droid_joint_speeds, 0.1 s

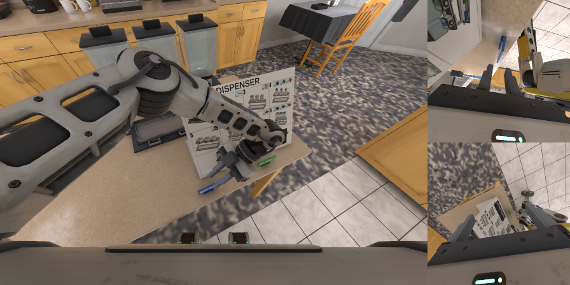R joints 131 55 -111 68 -74 111 89, 460 -420 1202, 0 0 -100, -98 -21 0, 110. L joints 87 -20 -124 72 -62 102 22, 275 -2 868, -33 67 -67, -90 -44 0, 26. Torso joints 428. Base. Head 0 54. Camera 113 0 1291, 58 0 -81, 0 -100 0

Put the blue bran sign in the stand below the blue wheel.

[0.01, -0.03, 0.01, -0.05, 0.00, 0.03, -0.02, 0.00, -0.33, 0.19, 0.11, 0.04, -0.39, 0.06, 0.10, 0.76, -0.015, 0.000, 0.000, 0.00, 0.00, 0.00]
